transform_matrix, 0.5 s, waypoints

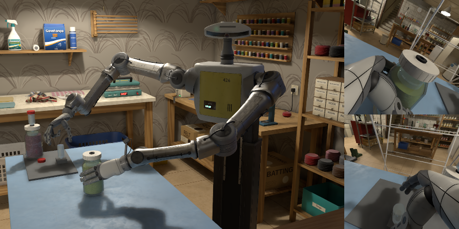R 521 -682 120, 23 41 -88, 87 -49 0, 84, tips 10 1 134, 26 101 135, 7 101 135, -11 44 71. L 664 -311 82, -7 -86 -50, -100 8 0, 78, tips 11 -3 134, 25 -96 135, 7 -98 136, -11 -98 131. Base. Camera 1655 758 674, -81 -54 -23, -56 83 0
right matrix: 0.438 0.869 0.229 0.521 0.766 -0.495 0.410 -0.682 0.470 -0.004 -0.883 0.120; gripper: 0.084; thumb: 0.010 0.001 0.134; index: 0.026 0.101 0.135; middle: 0.007 0.101 0.135; ring: -0.011 0.044 0.071
left matrix: -0.039 -0.997 -0.068 0.664 -0.498 0.078 -0.863 -0.311 0.866 0.001 -0.500 0.082; gripper: 0.078; thumb: 0.011 -0.003 0.134; index: 0.025 -0.096 0.135; middle: 0.007 -0.098 0.136; ring: -0.011 -0.098 0.131
base: 0.000 0.000 0.000

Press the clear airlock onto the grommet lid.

right matrix: 0.438 0.869 0.230 0.521 0.766 -0.495 0.411 -0.682 0.470 -0.004 -0.882 0.079; gripper: 0.048; thumb: 0.014 0.020 0.134; index: 0.026 0.082 0.135; middle: 0.007 0.081 0.135
left matrix: -0.038 -0.997 -0.067 0.664 -0.498 0.077 -0.864 -0.311 0.866 0.001 -0.499 0.082; gripper: 0.063; thumb: 0.009 -0.025 0.133; index: 0.024 -0.086 0.135; middle: 0.007 -0.092 0.136; ring: -0.011 -0.095 0.132
